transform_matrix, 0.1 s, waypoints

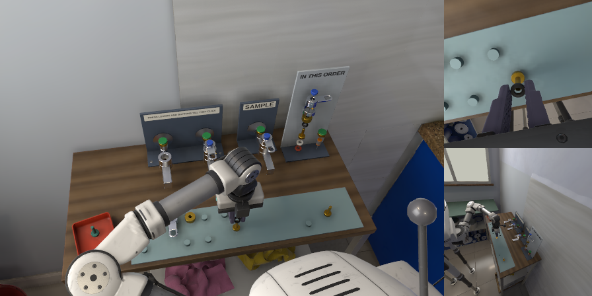R 555 -64 61, 0 -1 -100, -16 -99 1, 18. Base. Camera 115 164 924, 60 -24 -76, -34 -94 3
matrix: 0.987 -0.163 -0.004 0.555 -0.163 -0.987 -0.010 -0.064 -0.002 0.010 -1.000 0.061; gripper: 0.018
base: 0.000 0.000 0.000

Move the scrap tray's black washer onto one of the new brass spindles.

matrix: 0.987 -0.158 -0.003 0.555 -0.158 -0.987 -0.009 -0.064 -0.001 0.009 -1.000 0.056; gripper: 0.016
base: -0.001 0.000 0.000
